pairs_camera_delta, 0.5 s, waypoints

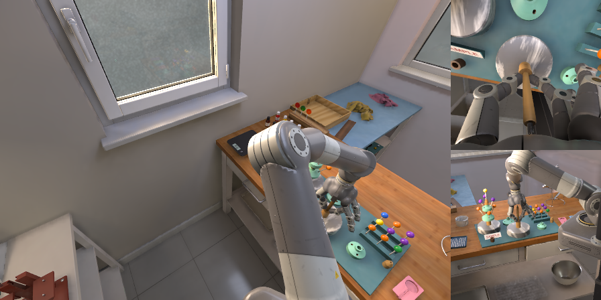R 435 242 833, 3 74 67, 72 45 -53, 9, tips 0 -17 176, 30 102 173, 0 15 178, -30 101 173. Base. Camera 871, 0 -71 -70

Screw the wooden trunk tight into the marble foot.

position x=+1 y=-1 z=+1 rotation rx=+0.0 ry=+21.7 rz=+21.2 grip=-9 thumb thumb_x=+0 thumb_y=+4 thumb_z=-1 index index_x=+0 index_y=+0 index_z=+0 middle middle_x=+0 middle_y=-7 middle_z=-3 ring ring_x=+0 ring_y=+0 ring_z=+0 | base forward=+0 left=+0 turn_left=+0.0
